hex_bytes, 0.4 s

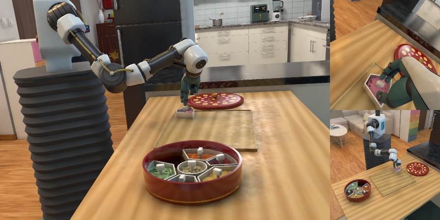R 55 363 1335, -16 99 0, -2 0 100, 26, tips 15 26 125, 24 67 125, 6 67 125, -10 40 66, -21 39 60. Base. Camera 1215, -2 28 96, 100 8 0

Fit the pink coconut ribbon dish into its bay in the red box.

7F38178077F781481EBB9800800800800800800800800800800800800800800800800800800
